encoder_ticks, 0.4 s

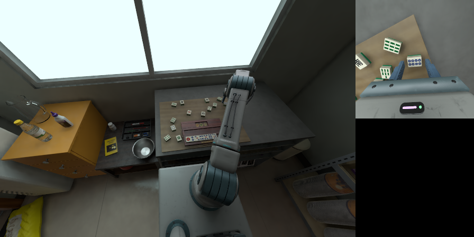R joints 27 64 -7 57 8 60 -16, 649 -337 45, 0 1 -100, -30 -95 -1, 56. Torso joints 531. Base. Camera -2 142 734, 61 -7 -79, -11 -99 0
2351,2778,1966,2692,2140,2728,1863,56,531,0,0,2048

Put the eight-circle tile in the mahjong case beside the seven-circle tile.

2352,2791,1966,2688,2141,2720,1865,9,531,0,0,2048
